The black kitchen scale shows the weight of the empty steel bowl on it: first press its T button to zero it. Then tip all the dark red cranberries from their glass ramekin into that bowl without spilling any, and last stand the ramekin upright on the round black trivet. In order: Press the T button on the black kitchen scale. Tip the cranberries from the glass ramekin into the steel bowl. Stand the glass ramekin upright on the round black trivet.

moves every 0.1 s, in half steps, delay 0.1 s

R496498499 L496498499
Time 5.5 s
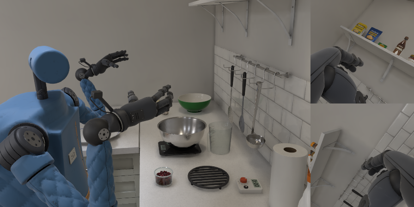C517 R492556464518484597598494481096t517487622i529606624m506607625r482607621e450643417 L452553629593495463468542415096t517513622i529394624m506393625r482393621e421641620

R496494499e496496491 L496494499
R497484497e487484470 L497484497e489492501
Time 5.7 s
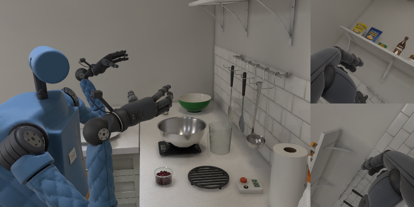C517 R492556464518484597598494481096t517487622i529606624m506607625r482607621e450643417 L452553629593495463468542415096t517513622i529394624m506393625r482393621e421641620

R497472497e480468458 L497472497e481482501
R495462497e478456457 L495462497e482472500
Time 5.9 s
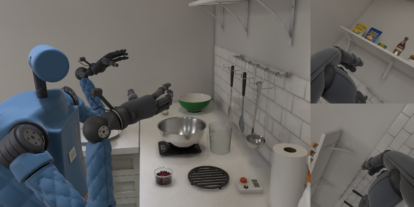C517 R492554464518484597598494481096t517487622i529606624m506607625r482607621e449641414 L452551629593496463468542415096t517513622i529394624m506393625r482393621e420640621

R497454497e481448460 L494452499e483462502
R498446500e488438464 L496444499e484454508
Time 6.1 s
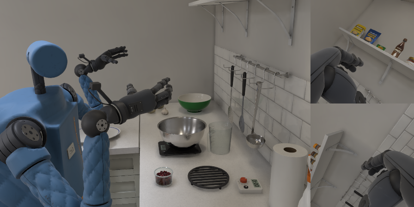C517 R491549464518484597598494481096t517487622i529606624m506607625r482607621e447636409 L452546628593495463468542415096t517513622i529394624m506393625r482393621e417636621

R498446500e491442471 L498446500e486454507
R497454497e488450481 L498454500e490462500
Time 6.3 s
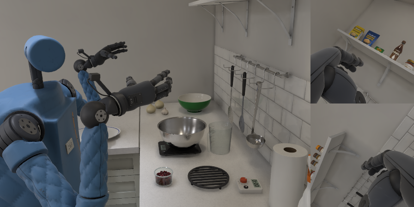C517 R491543464518484597598494481096t517487622i529606624m506607625r482607621e445629405 L452540628593495463468542415096t517513622i529394624m506393625r482393621e415631622

R497460497e485456484 L499458498e493466496
R498458500e487454485 L499458498e493464496
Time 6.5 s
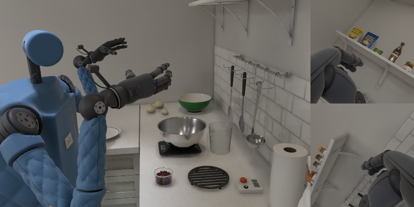C517 R491538464518484597598494481096t517487622i529606624m506607625r482607621e444623403 L452535629593496463468542415096t517513622i529394624m506393625r482393621e414626622

R498454500e490450483 L497454497e492460500
R499454498e489450485 L496454499e492460500
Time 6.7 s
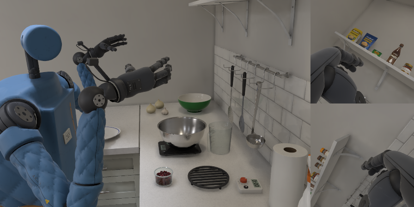C517 R492534464518484597598494481096t517487622i529606624m506607625r482607621e443618401 L452531628593496463468542415096t517513622i529394624m506393625r482393621e413622622

R499458498e489454487 L498458500e493464496
R496458499e489454487 L498458500e492464498
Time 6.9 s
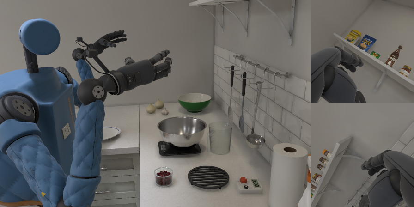C517 R492529464518484597598494481096t517487622i529606624m506607625r482607621e442612399 L452526628593496463468542415096t517513622i529394624m506393625r482393621e412617622

R496456499e491452485 L499456498e492462500
R499458498e491454487 L497456497e492462498
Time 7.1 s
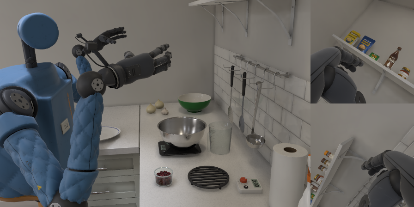C517 R492524464518484597598494481096t517487622i529606624m506607625r482607621e440607397 L452521629593496463468542415096t517513622i529394624m506393625r482393621e411613622

R499458498e489452485 L496458499e492462498
R496458499e490452483 L498458500e492464498
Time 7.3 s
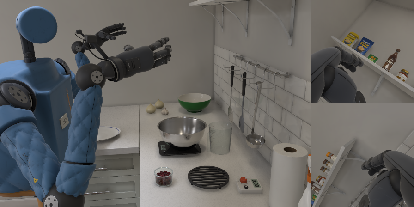C517 R492520464518484597598494481096t517487622i529606624m506607625r482607621e439602396 L452516628593496463468542415096t517513622i529394624m506393625r482393621e410608622

R496466499e485456484 L498464500e491470494
R499476498e481466485 L498476500e492480490
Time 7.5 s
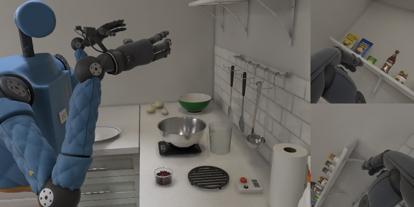C517 R492515464518484597598494481096t517487622i529606624m506607625r482607621e438596394 L452512629593496463468542415096t517513622i529394624m506393625r482393621e409604622

Re487480486 L497488497e494492492
Le496500499
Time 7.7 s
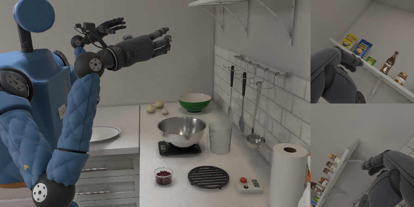C517 R492513464518484597598494481096t517487622i529606624m506607625r482607621e436592392 L452510629593496463468542415096t517513622i529394624m506393625r482393621e409601621

hold
hold
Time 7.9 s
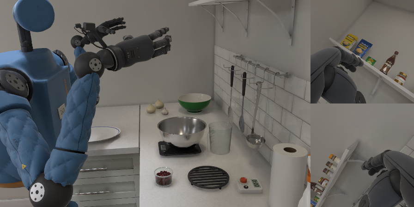C517 R492514464518484597598494481096t517487622i529606624m506607625r482607621e435591391 L452511628593496463468542415096t517513622i529394624m506393625r482393621e408601621

hold
L510502494501500504500
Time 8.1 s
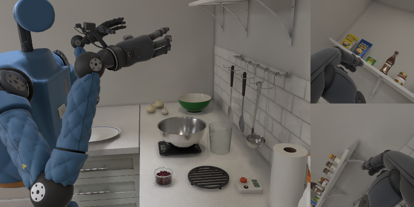C517 R492514464518484597598494481096t517487622i529606624m506607625r482607621e435591391 L452510628593496463468542415096t517513622i529394624m506393625r482393621e408601621

R496496499 L526510488503500511500
L546522480506500518500
